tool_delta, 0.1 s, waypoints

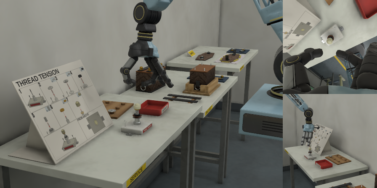R -4 396 1569, -10 99 -10, 88 13 45, 38, tips 0 -33 158, 30 122 160, 0 29 160, -30 122 160. Camera 578, 0 27 96, 100 0 0

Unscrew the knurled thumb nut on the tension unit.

R506500509494503510499t500502500i500504496m500501500r500504496
